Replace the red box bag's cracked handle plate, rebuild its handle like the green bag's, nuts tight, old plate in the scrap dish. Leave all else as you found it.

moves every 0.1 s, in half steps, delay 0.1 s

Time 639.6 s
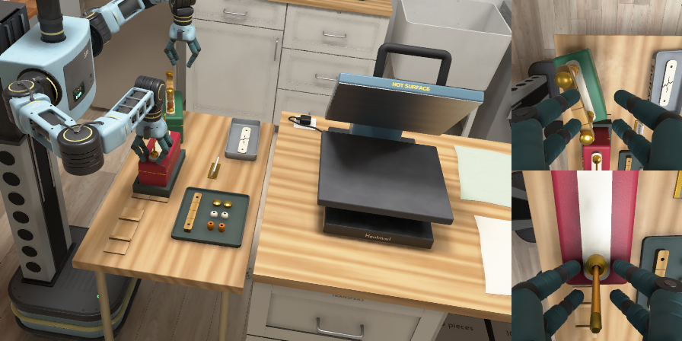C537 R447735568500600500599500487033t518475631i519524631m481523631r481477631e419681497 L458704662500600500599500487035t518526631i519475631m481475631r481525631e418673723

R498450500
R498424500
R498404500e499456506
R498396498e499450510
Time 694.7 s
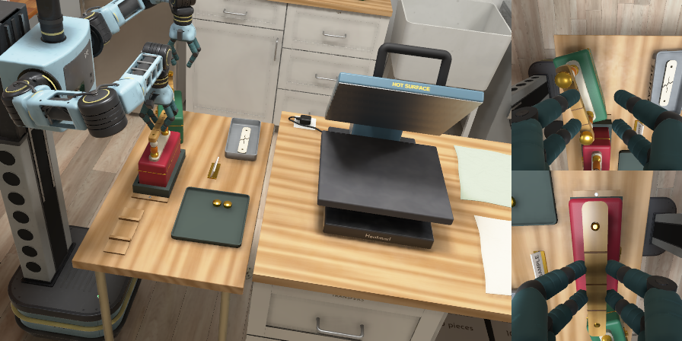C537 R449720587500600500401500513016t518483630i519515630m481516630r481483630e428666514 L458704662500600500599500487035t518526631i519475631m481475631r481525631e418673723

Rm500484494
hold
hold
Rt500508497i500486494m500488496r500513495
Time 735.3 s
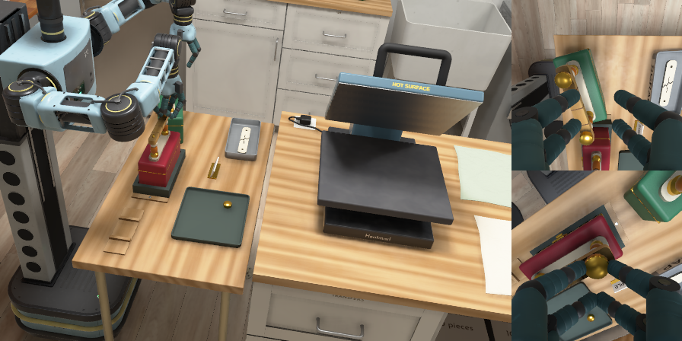C537 R454718600500600500561500579018t518483630i519517630m481505626r481494625e436677527 L459704663500600500599500487035t518526631i519475631m481475631r481525631e418673723

R483496488502612500500
R479496490502630500500m500484491e493484487
R476496494502640500500e493480489
R474496498500644500500
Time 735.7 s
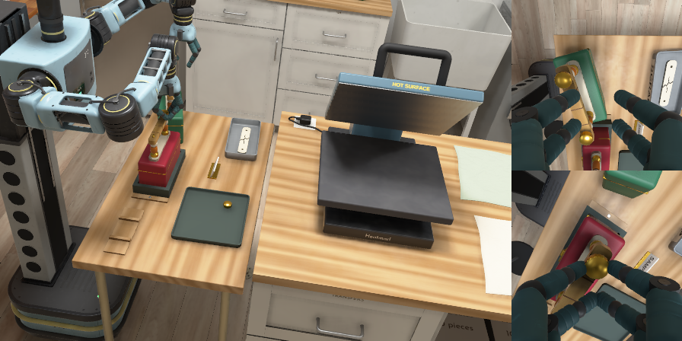C537 R452718598500600500594500534018t518483630i519517630m481506626r481495626e435675525 L459704662500600500599500487035t518526631i519475631m481475631r481525631e418673723

R474496504500646500500
R475496508502646500500
R479496512502644500500
R483496514502644500500
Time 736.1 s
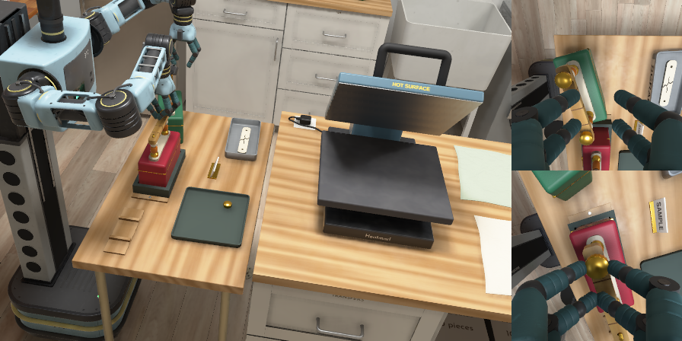C537 R448718599500600500587500450018t518484630i519517630m481506626r481495626e435672524 L459704663500600500599500487035t518526631i519475631m481475631r481525631e418673723

R486496517500646500500
R490496519500646498500
R496496520500646498500e498470520
R500496520502644498500e498472520
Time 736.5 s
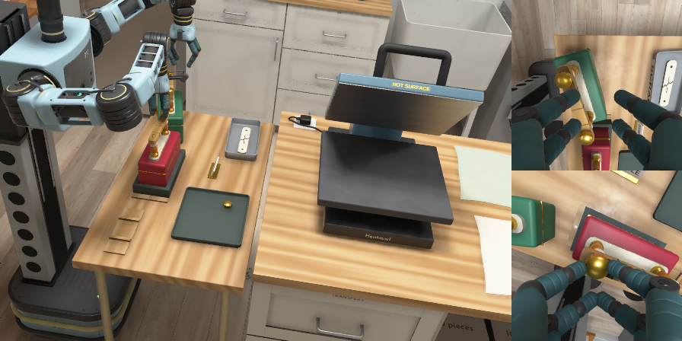C537 R446718602500600499518500402018t518484630i519517630m481506626r481495626e435669527 L459704663500600500599500487035t518526631i519475631m481475631r481525631e418673723

R504496518502636498500e497472516
R505496514500618500500
R503496508500580500500
hold
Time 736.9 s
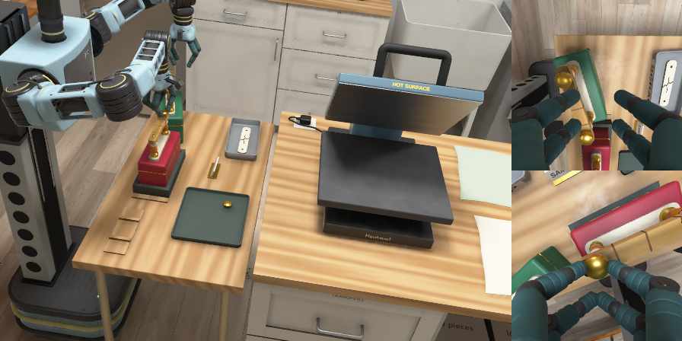C537 R447718605500600500441500420018t518484630i519517630m481506626r481495626e434664530 L459704663500600500599500487035t518526631i519475631m481475631r481525631e418673723

R498496500
hold
hold
hold
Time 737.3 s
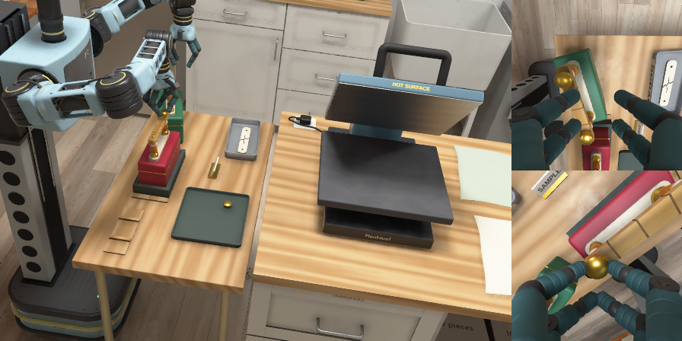C537 R447718606500600500428500431018t518484630i519517630m481506626r481495626e434663531 L459704663500600500599500487035t518526631i519475631m481475631r481525631e418673723

hold
hold
R496494498
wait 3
R500494502500524498500
R504494504500548498500
R508496505500568500500
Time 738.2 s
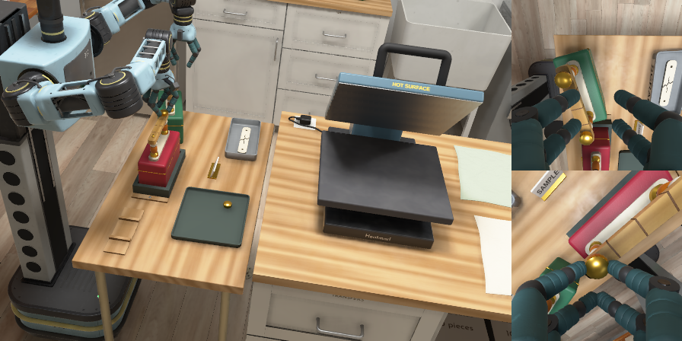C537 R448718606500600500423500436018t518484630i519517630m481506626r481495626e434663531 L459704662500600500599500487035t518526631i519475631m481475631r481525631e418673723

R508496505500578500500t501519492i499470484
R510496503500580500500
R510496501500582498500
R510496499500582498500
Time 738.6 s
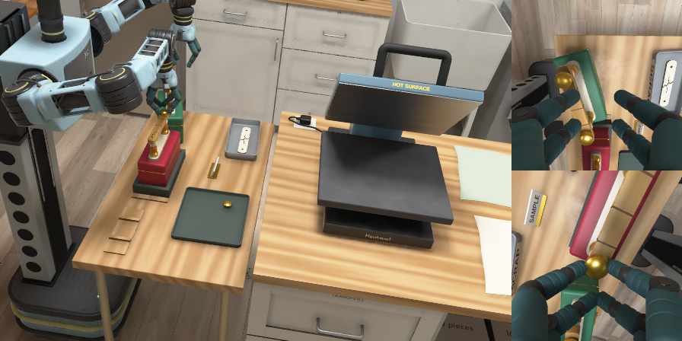C537 R450718607500600500403500477018t519484630i519517630m481506626r481495626e434661532 L459704663500600500599500487035t518526631i519475631m481475631r481525631e418673723

R510496497500582500500
R511496495500582500500
R511496495500580500500
R509496495500578500500
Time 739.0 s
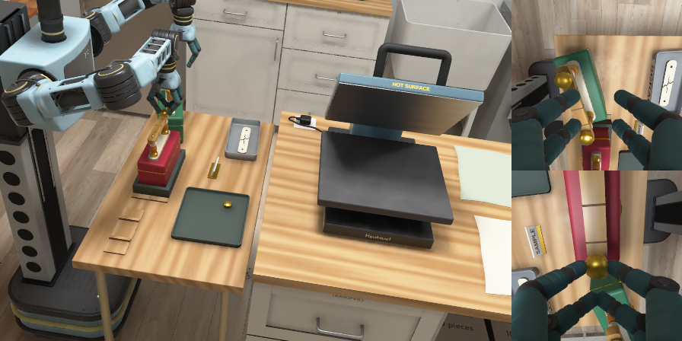C537 R452718607500600500402500520018t519483630i519517630m481506626r481495626e433659533 L459704663500600500599500487035t518526631i519475631m481475631r481525631e418673723

R507496493500570500500
R503494494498548500500
hold
hold
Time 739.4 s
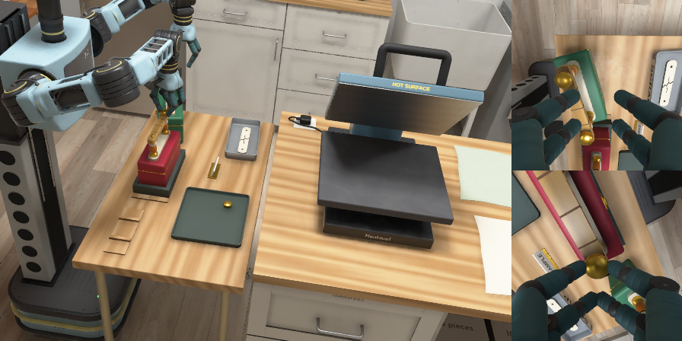C537 R453718606500600500419500559018t518483630i519517630m481506626r481495626e432657533 L459704663500600500599500487035t518526631i519475631m481475631r481525631e418673723

hold
hold
R498496498500512500500
R500496496500524500500
R501496494500534500500
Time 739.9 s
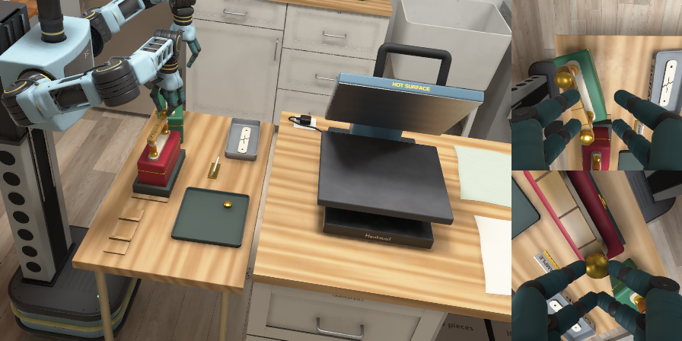C537 R453717606500600500420500560018t518483630i519517630m481506626r481495626e432657533 L459704662500600500599500487035t518526631i519475631m481475631r481525631e418673723

R501496494500536500500
R501496494500536500500
R501496494500534500500
R501496494500524500500
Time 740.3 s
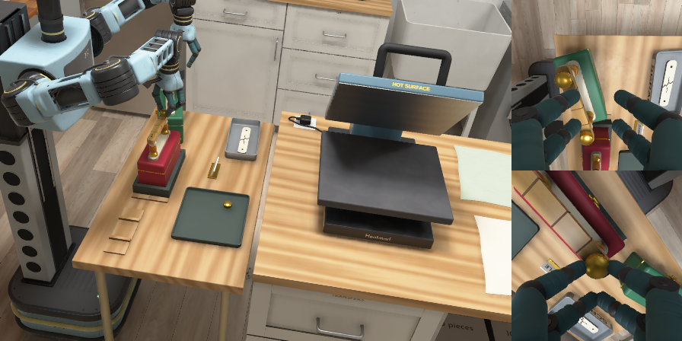C537 R454718606500600500435500576018t518483630i519517630m481506626r481495626e432656532 L459704663500600500599500487035t518526631i519475631m481475631r481525631e418673723

hold
hold
hold
R496496498500514500500
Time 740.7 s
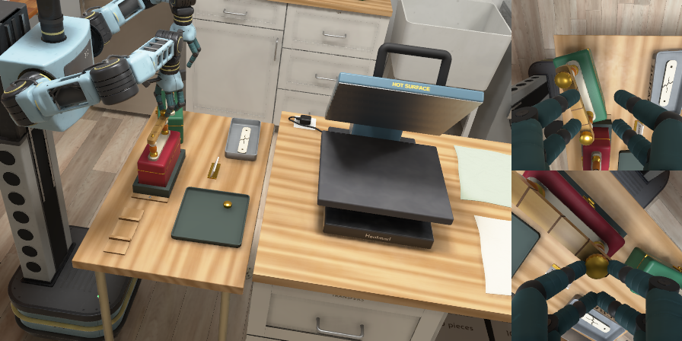C537 R455718605500600500442500582018t518483630i519517630m481506626r481495626e432655532 L459704663500600500599500487035t518526631i519475631m481475631r481525631e418673723

R498496496500524500500e494486503
R499494494500532500500
R499494494500534500500
R499496494500524500500
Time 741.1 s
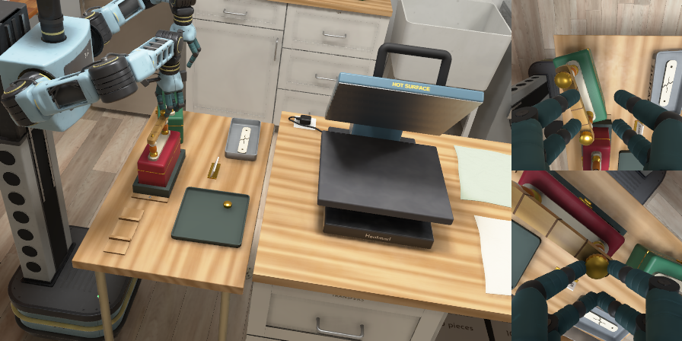C537 R455718605500600500451500587018t518483630i519517630m481506626r481495626e431654532 L459704663500600500599500487035t518526631i519475631m481475631r481525631e418673723

R498496496
hold
Ri500469483
hold
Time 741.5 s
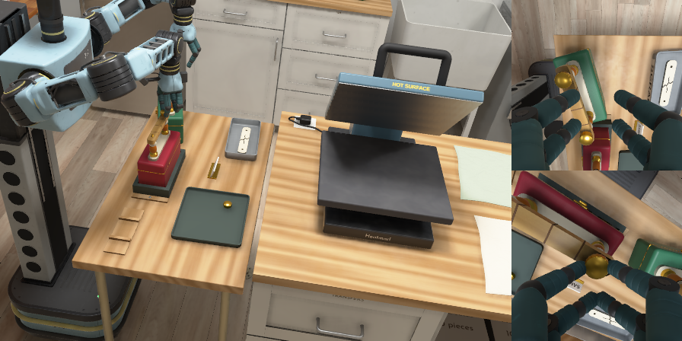C537 R455718604500600500460500592018t518483630i519517630m481506626r481495626e430653532 L459704663500600500599500487035t518526631i519475631m481475631r481525631e418673723

hold
Rt500510497i500483493m500491496r500508496
Rt500501500i500501500m500499500r500499500
Rt500498500i500502500m500502500r500498500
Rt500496500i500504500m500504500r500496500
R496496498500502500500t501492500i500507500m500512502r500488502
R498498498t501491500i500508500m500515503r500485503
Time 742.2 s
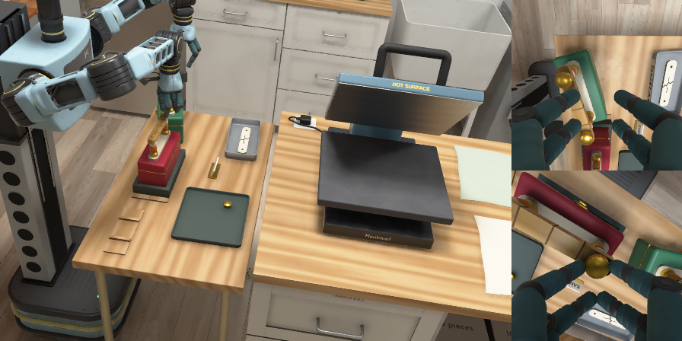C537 R455717604500600500461500592024t518480631i519521631m481508627r481492627e430653532 L458704663500600500599500487035t518526631i519475631m481475631r481525631e418673723

Rt501495500i500504500m500514503r500486503
Rm500510502r500490502
R498494498r500494502
R496484498m500504501
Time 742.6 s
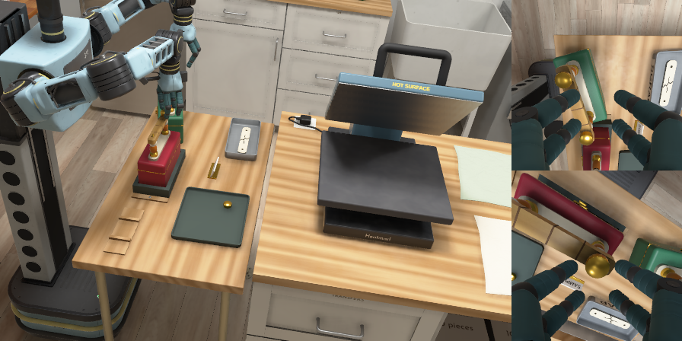C537 R455717604500600500461500592038t519473631i519527631m481523630r481477630e430653532 L459704663500600500599500487035t518526631i519475631m481475631r481525631e418673723

R498468496500498500500r500498501
R501452494500494500500
R513450487500482500500
R528460475500462500500
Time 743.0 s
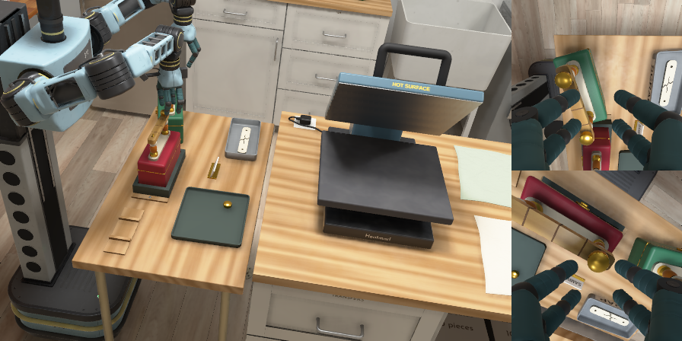C537 R455713604500600500460500592037t519473631i519526631m481526631r481474631e429651532 L458704663500600500599500487035t518526631i519475631m481475631r481525631e418673723

R544476458500440500500
R557490447500420500500
R560510439498408498500
R558530439498404498500
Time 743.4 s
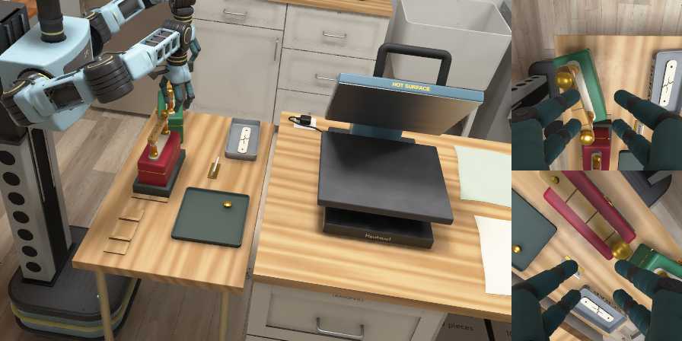C537 R462707598500600501434499575037t519473631i519526631m481526631r481474631e430653529 L458704663500600500599500487035t518526631i519475631m481475631r481525631e418673723

R554550441498402498500
R550564442500402500500
R548572442500400500500
R546576440500400498500
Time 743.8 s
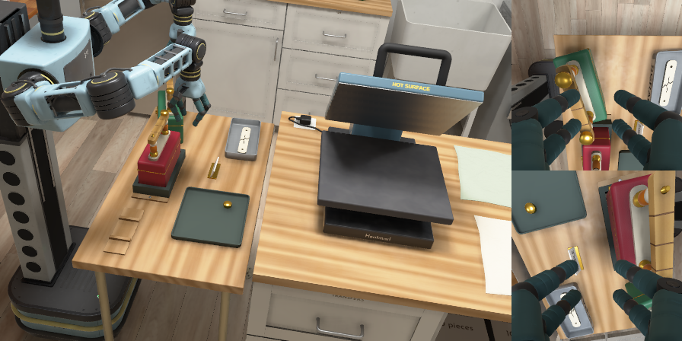C537 R471713589500600500406500533037t519473631i519526631m481526631r481474631e431661523 L458704663500600500599500487035t518526631i519475631m481475631r481525631e418673723

R546578436498400498500
R546576434498402498500
R547576432500402498500
R549576432500400498500
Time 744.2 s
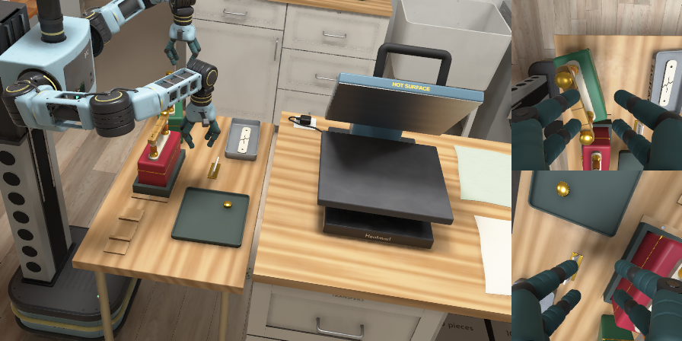C537 R481728578499600500406499467037t519473631i519526631m481526631r481474631e432671519 L458704662500600500599500487035t518526631i519475631m481475631r481525631e418673723

R551576430500400498500
R551576426500400498500
R551574428500406498500
R546568434500414498500
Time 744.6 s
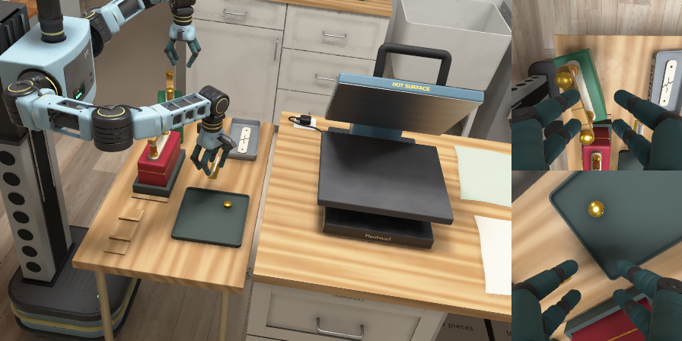C537 R489740567499600500435500424037t519473631i519526631m481526631r481474631e432679516 L458704662500600500599500487035t518526631i519475631m481475631r481525631e418673723

R539554445498430498500
R528538460498448498500
R518522478500468498500
R509510489500484498500
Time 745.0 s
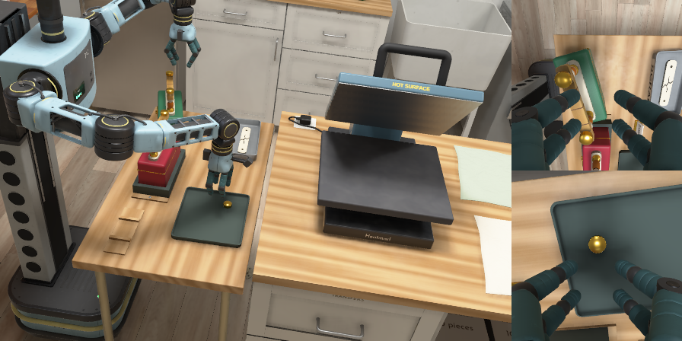C537 R497752556499600500481500402037t519473631i519526631m481526631r481474631e433685517 L459704662500600500599500487035t518526631i519475631m481475631r481525631e418673723

hold
hold
hold
hold
hold
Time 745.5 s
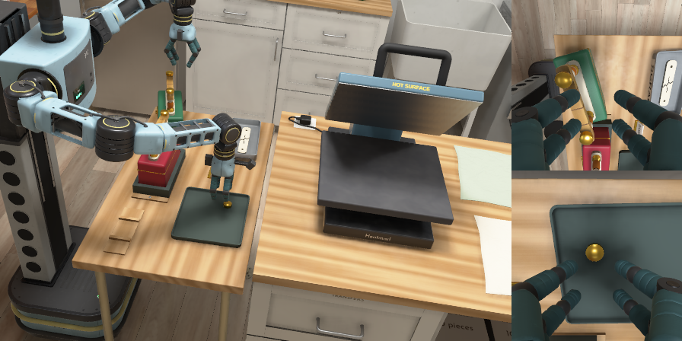C537 R499753554500600500488500401037t519473631i519526631m481526631r481474631e433686517 L458704662500600500599500487035t518526631i519475631m481475631r481525631e418673723

hold
R498500500
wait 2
R498506500
R498514502
R500528502
R500538502
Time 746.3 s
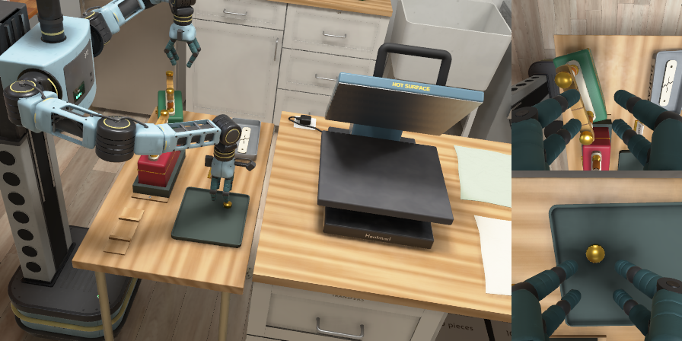C537 R499754555500600500488500401037t519473631i519526631m481526631r481474631e433686517 L458704662500600500599500487035t518526631i519475631m481475631r481525631e418673723

R500542502
R498540502
R498532500500500498500
R498522498
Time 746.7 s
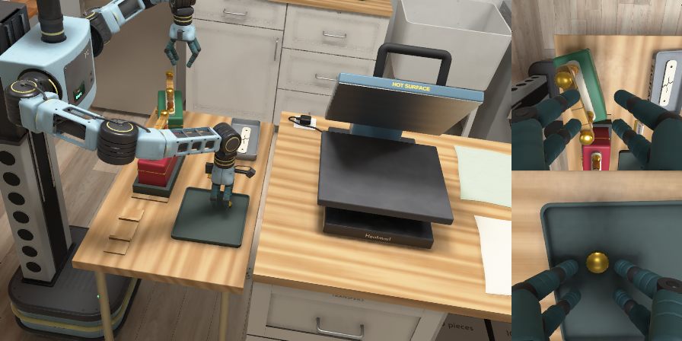C537 R499761555500600500488500401037t519473631i519526631m481526631r481474631e434689519 L459704662500600500599500487035t518526631i519475631m481475631r481525631e418673723

R496512498
hold
hold
R498500500t500505500i500495500m500495500r500506500
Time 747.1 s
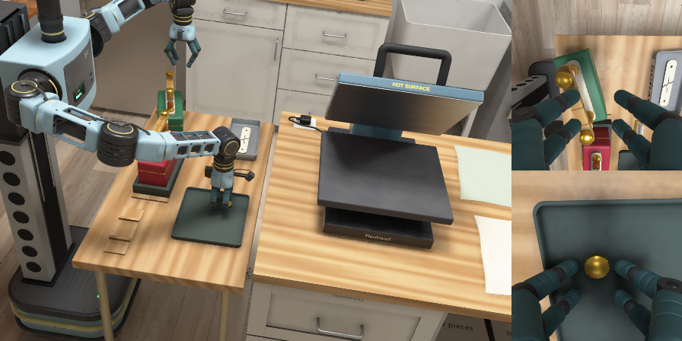C537 R499764555500600500488500401037t519473631i519526631m481526631r481474631e434691519 L458704662500600500599500487035t518526631i519475631m481475631r481525631e418673723

Rt500511500i500489500m500489500r500512500
Rt500512500i500489500m500488500
Rt500502499i500496499m500496499r500504499
Rt500506497i500489496m500490496r500510496
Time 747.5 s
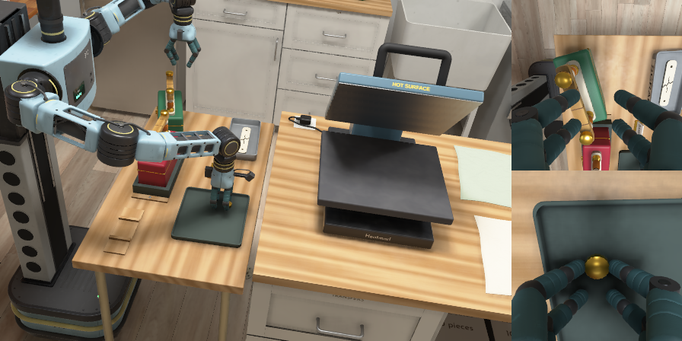C537 R499765555500600500488500401021t519482631i519519631m481517631r481484631e434691519 L458704662500600500599500487035t518526631i519475631m481475631r481525631e418673723

Rt500511495i500480491m500483492r500517492
Rt500515494i500477490m500480491r500520490
Ri500479491m500486494r500514493
Rt500515495i500478491r500511495
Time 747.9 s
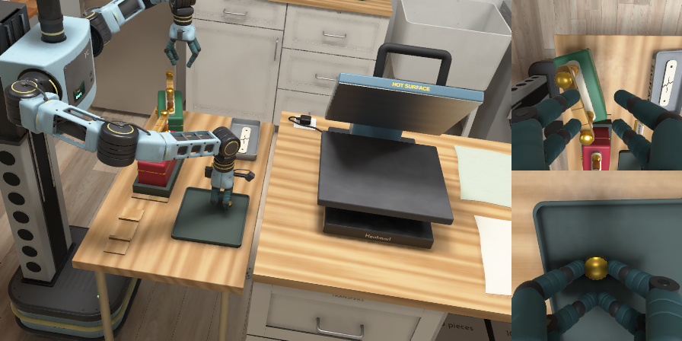C537 R499765555500600500488500401018t519482630i519517630m481506626r481494626e434691519 L459704662500600500599500487035t518526631i519475631m481475631r481525631e418673723

Rm500490495
hold
hold
R498488498
R498474498e502480500
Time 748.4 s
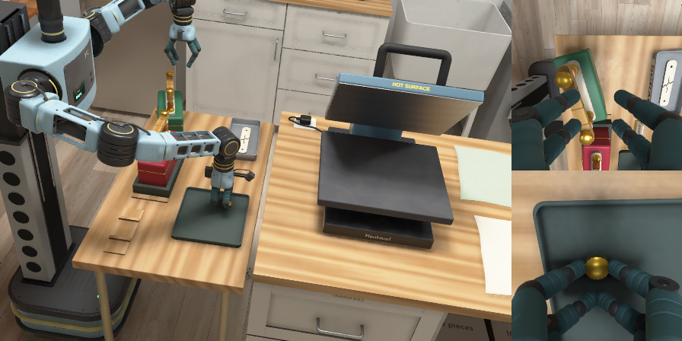C537 R499765555500600500488500401018t519483630i519518631m481506626r481495627e434691519 L458704662500600500599500487035t518526631i519475631m481475631r481525631e418673723

R496450500500498500500i500476490e500470496
R490430499500490500500
R474416502500466500500
R460414500500442500500
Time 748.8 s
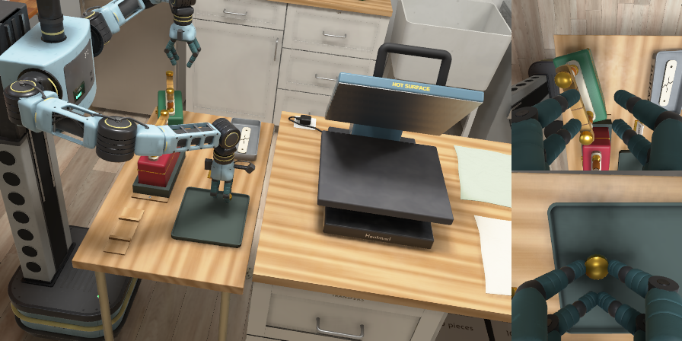C537 R499756555500600500492500400018t519483630i519517631m481506626r481495627e433687518 L459704662500600500599500487035t518526631i519475631m481475631r481525631e418673723

R446420501500420500500
R442426503500408502500
R439432504500404502500
R441434507500402502500
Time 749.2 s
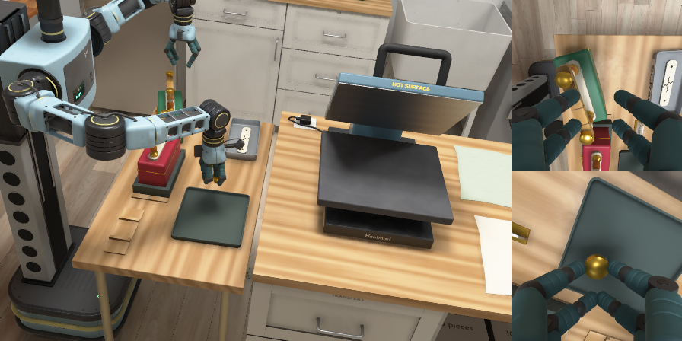C537 R490742556501600500538499407018t519483630i519517631m481506626r481495627e429680510 L458704662500600500599500487035t518526631i519475631m481475631r481525631e418673723

R443434509500402502500
R443434509500402502500
R445434511500402502500
R447434513500400502500
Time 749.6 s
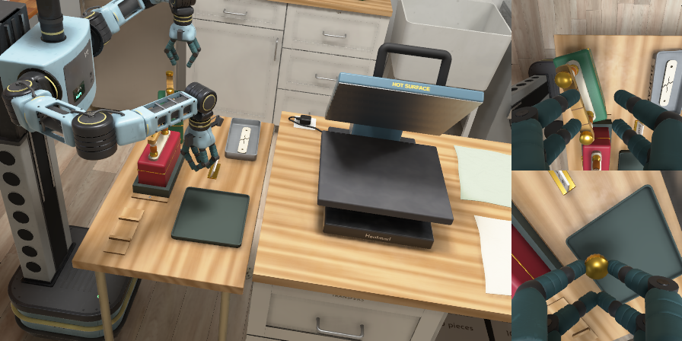C537 R480731557501600500583499444018t519483630i519517631m481506626r481495627e425675505 L458704662500600500599500487035t518526631i519475631m481475631r481525631e418673723

R448434515500400502500e487476491
R448434517500402502500e487472493
R448436519500402502500
R448438521500402502500
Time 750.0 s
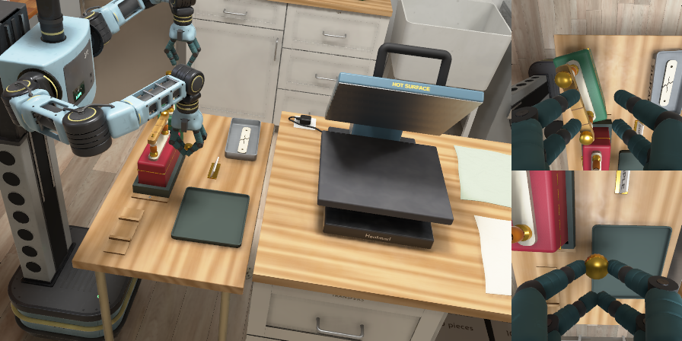C537 R472719560501600500600499499018t519483630i519517631m481506626r481495627e422671502 L458704662500600500599500487035t518526631i519475631m481475631r481525631e418673723

R443448527500402500500
R437460530500402500500
R433478532498406500500
R435490532498412502500
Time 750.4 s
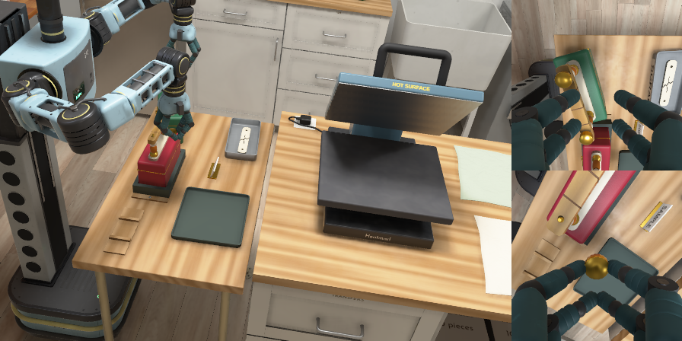C537 R463711564501600500587499549018t519483630i519517631m481506626r481495627e420669501 L458704662500600500599500487035t518526631i519475631m481475631r481525631e418673723

R445498525500432502500e502500502
R460498518500452502500e500498500
R477500510500474502500
hold
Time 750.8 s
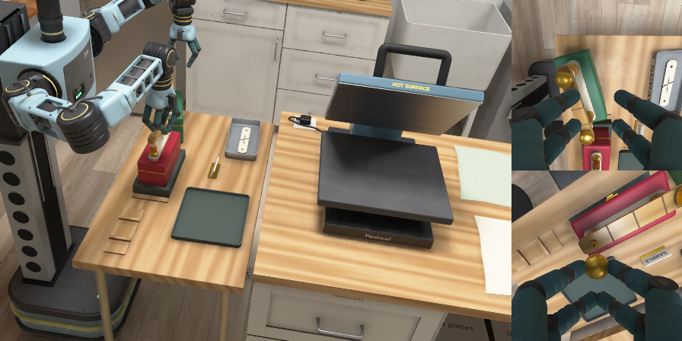C537 R453710569501600500557500582018t519483630i519517631m481506626r481495627e420668501 L458704662500600500599500487035t518526631i519475631m481475631r481525631e418673723

hold
hold
R490506503502500500500
R483514506
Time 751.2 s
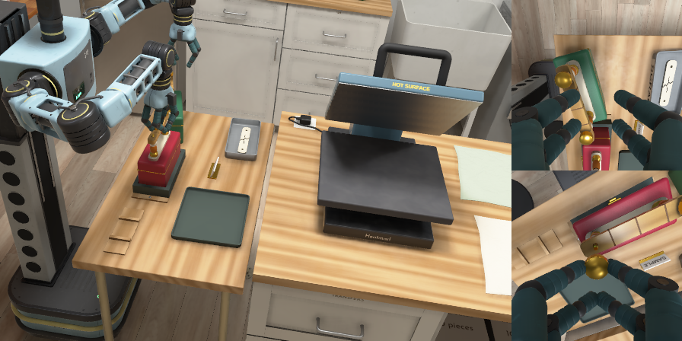C537 R453710569500600500554500584018t519483630i519517631m481506626r481495627e420668502 L459704662500600500599500487035t518526631i519475631m481475631r481525631e418673723

R481520506
R486524505
R492522503i500476488
R494520501
